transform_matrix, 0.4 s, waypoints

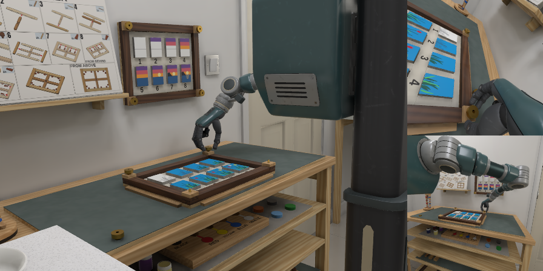R 567 -245 66, 0 0 -100, 46 89 -1, 29, tips 15 25 124, 24 69 125, 6 68 125, -10 41 65, -22 39 60. Base. Camera -318 698 357, 68 -71 -19, -73 -69 -4
matrix: -0.888 0.459 -0.003 0.567 0.459 0.888 -0.004 -0.245 0.001 -0.005 -1.000 0.066; gripper: 0.029; thumb: 0.015 0.025 0.124; index: 0.024 0.069 0.125; middle: 0.006 0.068 0.125; ring: -0.010 0.041 0.065; little: -0.022 0.039 0.060
base: 0.000 0.000 0.000

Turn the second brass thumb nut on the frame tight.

matrix: -0.962 -0.275 0.002 0.567 -0.275 0.962 -0.001 -0.244 -0.001 -0.001 -1.000 0.066; ring: -0.010 0.040 0.066; little: -0.021 0.039 0.060
